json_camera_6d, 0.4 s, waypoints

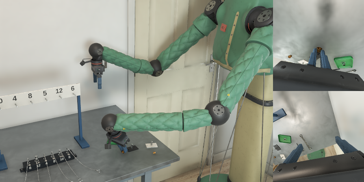R -239 -45 1930, -1 93 37, -33 -35 88, 110. L -67 301 1628, 27 72 64, -76 -24 60, 13. Camera 901, 1 -93 -36
{"right": {"position": [-0.239, -0.045, 1.930], "rotation": [-0.943, 0.112, -0.314, -0.333, -0.349, 0.876], "gripper": 0.110}, "left": {"position": [-0.067, 0.301, 1.628], "rotation": [-0.585, 0.651, -0.483, -0.763, -0.242, 0.599], "gripper": 0.013}}

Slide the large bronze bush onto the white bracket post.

{"right": {"position": [-0.239, -0.045, 1.931], "rotation": [-0.943, 0.111, -0.314, -0.333, -0.348, 0.876], "gripper": 0.110}, "left": {"position": [-0.071, 0.305, 1.624], "rotation": [-0.439, 0.829, -0.347, -0.823, -0.215, 0.527], "gripper": 0.010}}
